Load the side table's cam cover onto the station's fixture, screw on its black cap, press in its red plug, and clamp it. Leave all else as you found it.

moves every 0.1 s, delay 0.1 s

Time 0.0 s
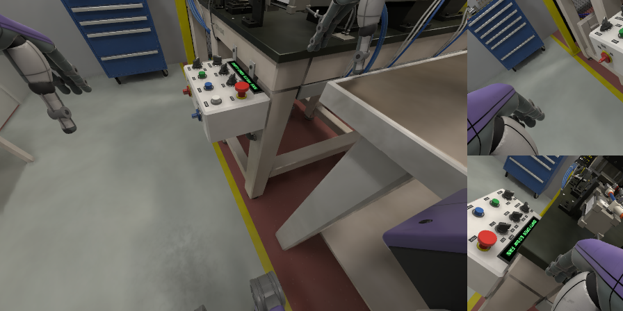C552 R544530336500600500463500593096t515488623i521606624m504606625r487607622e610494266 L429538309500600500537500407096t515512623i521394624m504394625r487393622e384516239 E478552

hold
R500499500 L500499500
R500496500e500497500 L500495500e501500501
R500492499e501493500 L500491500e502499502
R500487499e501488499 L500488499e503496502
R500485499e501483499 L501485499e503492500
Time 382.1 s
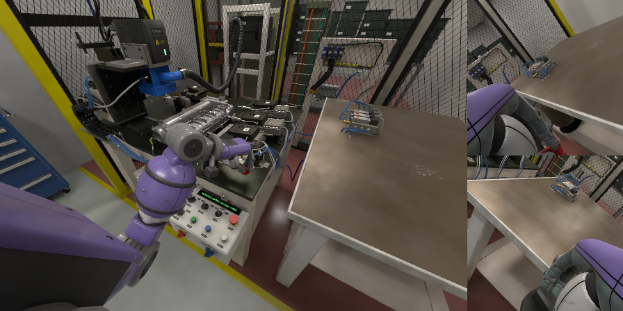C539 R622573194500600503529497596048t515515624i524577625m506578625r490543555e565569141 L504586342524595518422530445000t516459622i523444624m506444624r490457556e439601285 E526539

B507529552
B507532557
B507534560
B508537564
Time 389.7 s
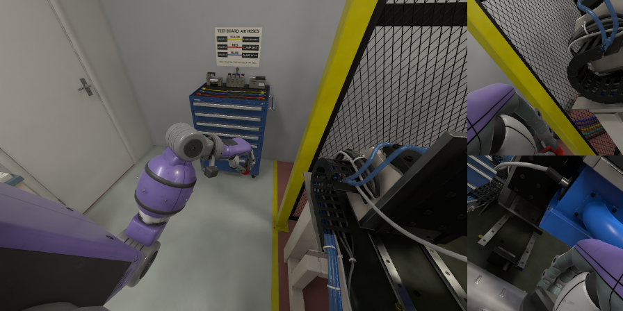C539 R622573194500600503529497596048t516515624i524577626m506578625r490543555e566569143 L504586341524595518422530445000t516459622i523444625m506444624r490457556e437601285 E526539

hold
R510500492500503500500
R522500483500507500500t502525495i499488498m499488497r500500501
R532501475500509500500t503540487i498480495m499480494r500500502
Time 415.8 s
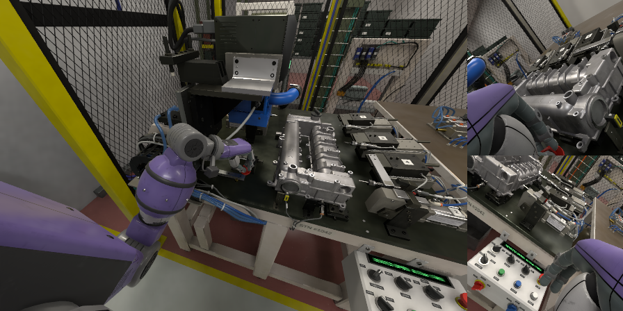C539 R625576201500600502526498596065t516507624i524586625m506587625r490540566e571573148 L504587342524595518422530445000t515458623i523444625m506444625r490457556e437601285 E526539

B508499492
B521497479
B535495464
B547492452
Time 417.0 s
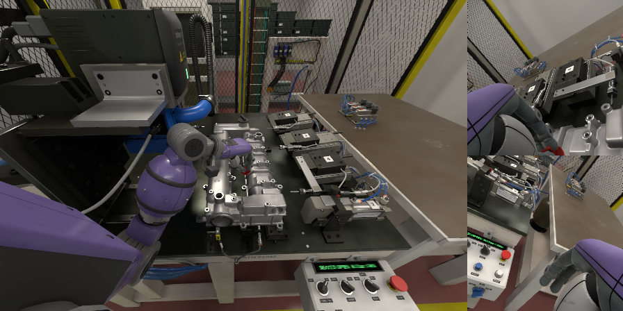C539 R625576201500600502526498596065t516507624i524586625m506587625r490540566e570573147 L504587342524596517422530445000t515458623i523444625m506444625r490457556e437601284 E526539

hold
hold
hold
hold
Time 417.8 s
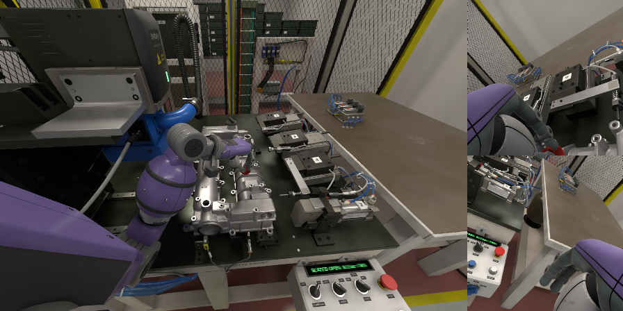C539 R625576201500600502526498596065t516507624i524586625m506587625r490540566e571573148 L504587342524595518422530445000t515458623i523444625m506444625r490457556e437601285 E526539

E489504
E464511
E437519
E424523
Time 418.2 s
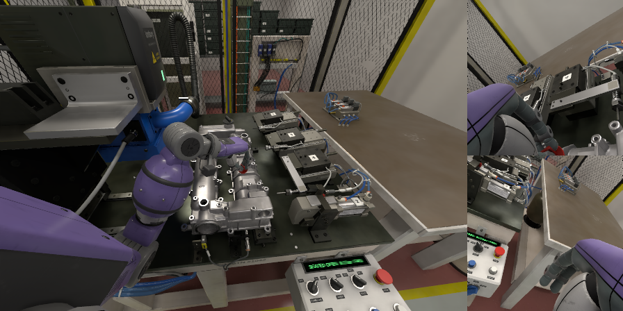C540 R626576207500600502523498597065t516507624i524586625m506587625r490540566e574572151 L499586342524595519425530442000t515458623i523444625m506444625r490457556e435601283 E523540

E434520
hold
hold
hold
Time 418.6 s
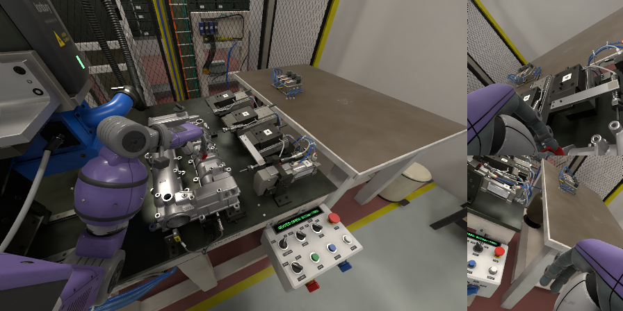C544 R627574245499600502495498600065t516507624i524586625m506587625r490540566e592571177 L468585340517595524444530423000t515458623i523444625m506444625r490457556e422599265 E507545

hold
hold
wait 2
L496493501498496500500
L491486503497491501500
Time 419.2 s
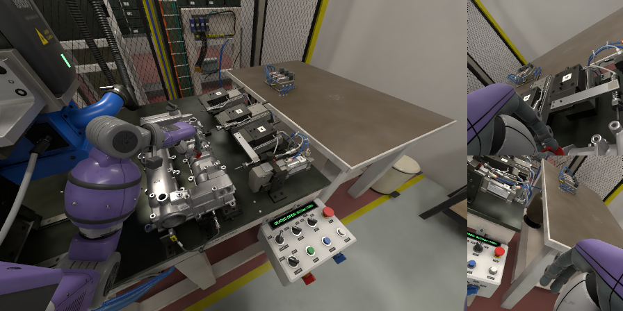C545 R626574248499600502493498600065t516507624i524586625m506587625r490540566e593570179 L465584339517595525445530422000t515458623i523444625m506444625r490457556e422599263 E506545

L487480508496488501500
L486480513494486501500
L485482521493484501500
L485484528493483502500
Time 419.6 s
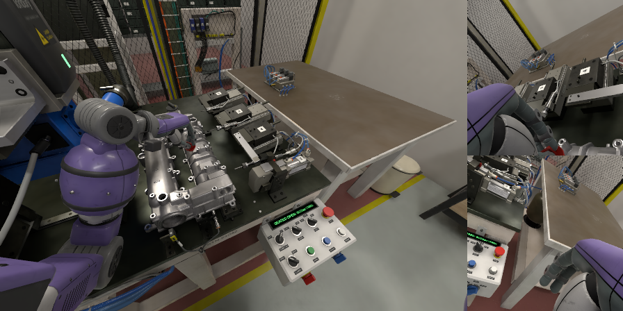C545 R626574248499600502493498600065t516507624i524586625m506587625r490540566e594570179 L460577343512597521458524412000t515458623i523444625m506444625r490457556e422595272 E506545

L485487536494484502500
L484490543494484502500
L485495548494484501500
L487498550495486501500
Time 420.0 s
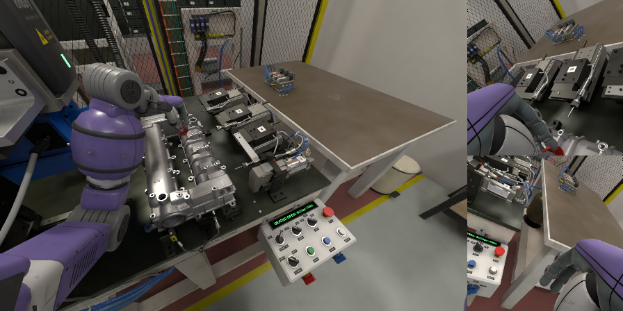C545 R626574248499600502493498600065t516507624i524586625m506587625r490540566e593570179 L453572357506599513481514403000t515458623i523444625m506444625r490457556e424585286 E506545

L489501552496487502500
L489503553496487502500
L490505553497488501500t500491497i499507498
L491506552497490501500
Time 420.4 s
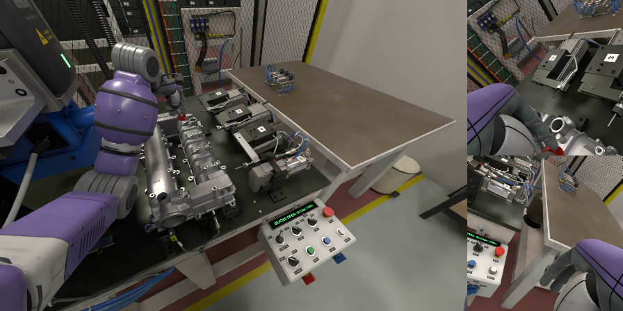C545 R626574248499600502493498600065t516507624i524586625m506587625r490540566e593570179 L448572378502600505500505400000t515458623i523444625m506444625r490457556e429573297 E506545

L493506546498492501500
L495506539499493501500
L496505531500494501500
L497504523500496501500
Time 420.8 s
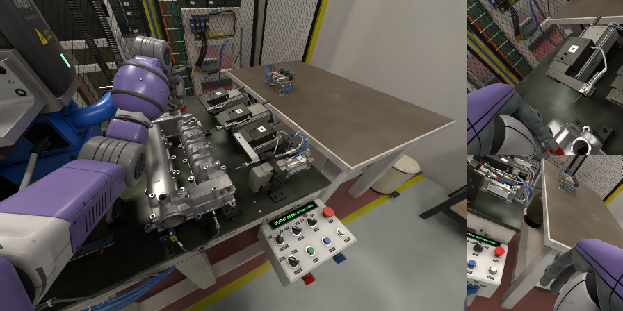C545 R626574248499600502493498600065t516507624i524586625m506587625r490540566e593570179 L445574397501600500513500401000t515459623i523444625m506444625r490457556e436558307 E506545

L499502513
hold
hold
L500501500
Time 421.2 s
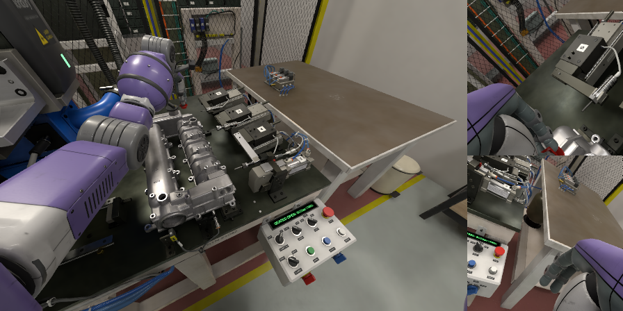C545 R626574248499600502493498600065t516507624i524586625m506587625r490540566e593570179 L444575403500600499517499401000t515459623i523444625m506444625r490457556e439550309 E506545

hold
hold
L504506501
L508513501
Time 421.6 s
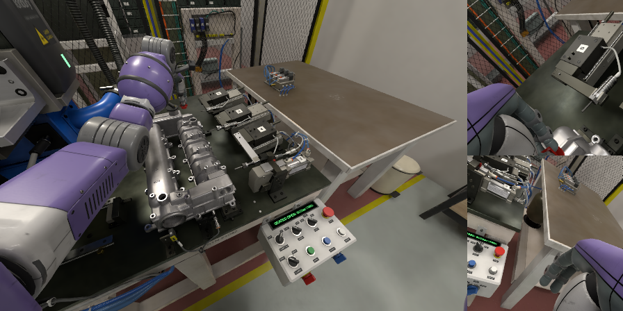C545 R626574248499600502493498600065t516507624i524586625m506587625r490540566e593570179 L444575404500600500517500401000t515459623i523444625m506444625r490457556e439551309 E506545

L511518502
L512519502
L511519502
L508520501
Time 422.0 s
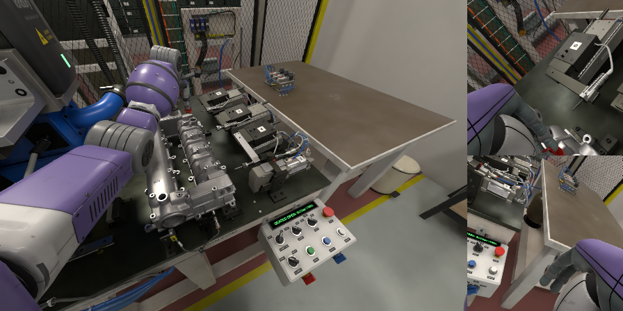C545 R626574248499600502493498600065t516507624i524586625m506587625r490540566e593570179 L448582404500600500517500401000t515459623i523444625m506444625r490457556e441553309 E506545

L505516501
L502513500
L501510500
L500507500
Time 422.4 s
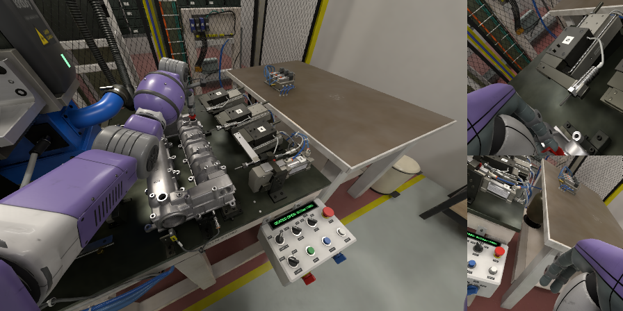C545 R626574248499600502493498600065t516507624i524586625m506587625r490540566e593570179 L450589405500600500517500401000t515459623i523444625m506444625r490457556e442556308 E506545

L500504500
L500502500
hold
hold
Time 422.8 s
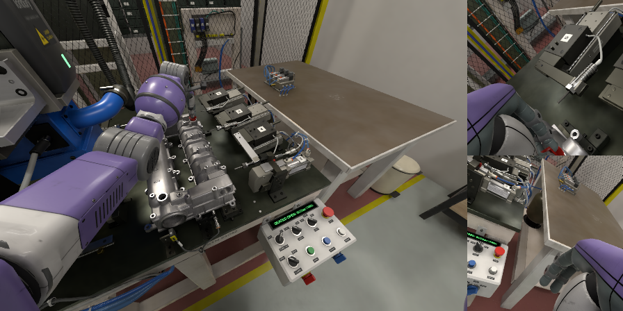C545 R626574248499600502493498600065t516507624i524586625m506587625r490540566e593570179 L450590405500600500517500401000t515459623i523444625m506444625r490457556e442556308 E506545

L500502500
L500505500
L500507499
L499509499t501491496i499506497m500504498
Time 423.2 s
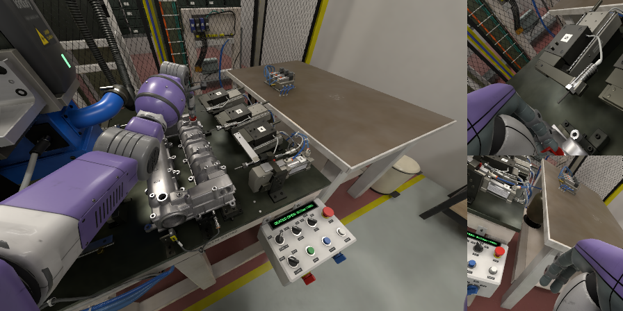C545 R626574248499600502493498600065t516507624i524586625m506587625r490540566e593570179 L450591405500600500517500401000t515459623i523444625m506444625r490457556e443556308 E506545

L499510500i500503498
L499512499
L499513499
L498515499
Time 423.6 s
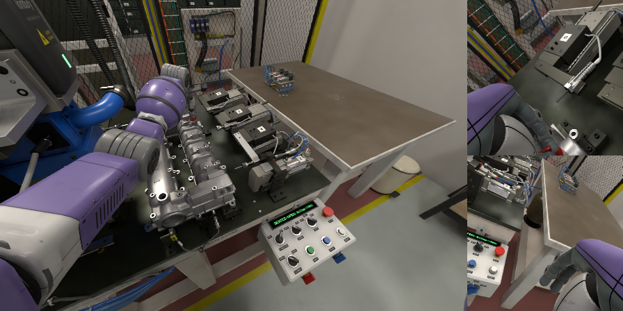C545 R626574248499600502493498600065t516507624i524586625m506587625r490540566e593571180 L450592405500600501517501401000t516458622i523447624m506445624r490457556e442557308 E506545

L498517499
L498517500
L498518500
L498520500
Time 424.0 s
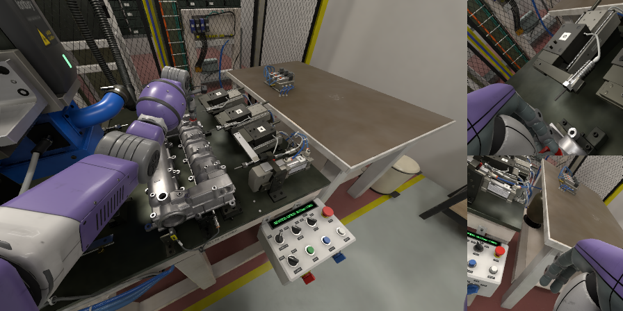C545 R626574248499600502493498600065t516507624i524586625m506587625r490540566e593571180 L450593405500600502517502401000t515458622i523447624m506445624r490457556e442558308 E506545

L498522500
L499502503500500500500
R499500504 L499502503
hold
